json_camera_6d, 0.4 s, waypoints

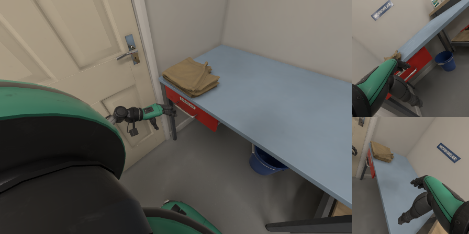R 403 49 170, 8 43 90, 3 -90 43, 96, tips 15 -12 123, 21 106 124, 4 106 125, -13 107 122, -27 103 103. L -49 21 668, 45 43 78, -78 62 11, 96, tips 15 12 123, 21 -103 125, 4 -107 125, -13 -107 122, -28 -105 102. Base. Head 38 44. Camera 1301, -7 -65 -76
{"right": {"position": [0.403, 0.049, 0.170], "rotation": [-0.996, 0.008, 0.086, 0.030, -0.903, 0.429], "gripper": 0.096, "thumb": [0.015, -0.012, 0.123], "index": [0.021, 0.106, 0.124], "middle": [0.004, 0.106, 0.125], "ring": [-0.013, 0.107, 0.122], "little": [-0.027, 0.103, 0.103]}, "left": {"position": [-0.049, 0.021, 0.668], "rotation": [0.436, 0.657, -0.615, -0.779, 0.617, 0.107], "gripper": 0.096, "thumb": [0.015, 0.012, 0.123], "index": [0.021, -0.103, 0.125], "middle": [0.004, -0.107, 0.125], "ring": [-0.013, -0.107, 0.122], "little": [-0.028, -0.105, 0.102]}, "base": [0.000, 0.000, 0.000], "head": [0.661, 0.768]}

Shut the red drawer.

{"right": {"position": [0.403, 0.049, 0.170], "rotation": [-0.996, 0.008, 0.086, 0.030, -0.903, 0.429], "gripper": 0.096, "thumb": [0.015, -0.012, 0.123], "index": [0.021, 0.105, 0.124], "middle": [0.004, 0.107, 0.125], "ring": [-0.013, 0.106, 0.122], "little": [-0.028, 0.105, 0.102]}, "left": {"position": [-0.049, -0.004, 0.609], "rotation": [0.410, 0.667, -0.622, -0.813, 0.576, 0.081], "gripper": 0.096, "thumb": [0.015, 0.012, 0.123], "index": [0.021, -0.106, 0.124], "middle": [0.004, -0.106, 0.126], "ring": [-0.013, -0.107, 0.122], "little": [-0.028, -0.104, 0.103]}, "base": [0.000, 0.000, 0.000], "head": [0.659, 0.767]}
